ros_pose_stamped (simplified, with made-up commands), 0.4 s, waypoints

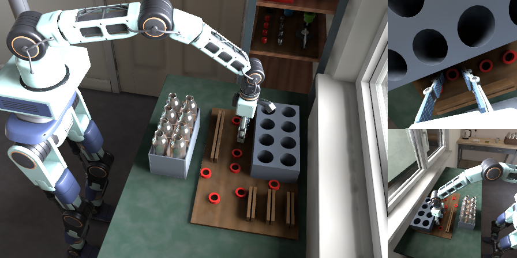R 658 150 34, 0 0 -100, -8 -100 0, 53. Base. Camera 669 -811 1101, -13 65 -75, 98 21 1
pose: {position: {x: 0.6581, y: 0.1499, z: 0.0340}, orientation: {x: 0.999, y: -0.039, z: 0.001, w: 0.001}}
gripper: {position: 0.0534}
base: {forward: 0.0000, left: 0.0000, turn_left: 0.000}

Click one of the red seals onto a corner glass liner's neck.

pose: {position: {x: 0.6583, y: 0.1500, z: 0.0340}, orientation: {x: 0.999, y: -0.044, z: 0.001, w: -0.003}}
gripper: {position: 0.0134}
base: {forward: -0.0001, left: -0.0002, turn_left: 0.000}
